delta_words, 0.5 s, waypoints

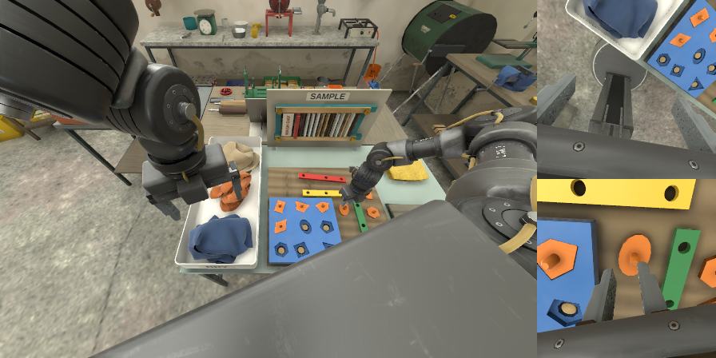R 347 707 383, -1 100 1, 96 1 27, 26. L -119 309 167, 0 100 0, 93 0 38, 110. Camera 789, 0 81 59, 100 0 0

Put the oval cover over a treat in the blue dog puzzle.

R right 12 down 6 cw 1 L left 1 tipaway 0
